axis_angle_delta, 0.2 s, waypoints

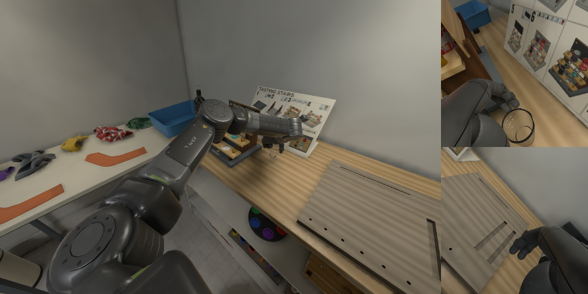R 400 -301 234, 8 2 -100, 96 26 9, 61, tips 14 9 124, 24 85 126, 6 85 125, -10 40 66, -21 39 60. L 680 311 58, 34 -6 -94, -18 -98 0, 60, tips 15 -9 124, 23 -84 125, 6 -84 125, -10 -40 66, -22 -39 60. Base. Head 46 34. Camera 77 62 512, 55 59 -59, 72 -70 -3

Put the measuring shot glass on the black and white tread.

right position: 0.0 0.0 0.0; gripper: 6.2; thumb: 0.0 -0.1 0.0; index: 0.0 0.0 0.0; middle: 0.0 0.0 0.0; ring: 0.0 0.0 0.0; little: 0.0 0.0 -0.1
left position: 0.0 0.1 0.0; gripper: 5.3; thumb: 0.0 -0.5 0.0; index: 0.0 0.4 0.0; middle: 0.0 0.4 0.0; ring: 0.0 0.0 -0.1; little: 0.0 0.0 0.0
base: 0.0 0.0 0.0
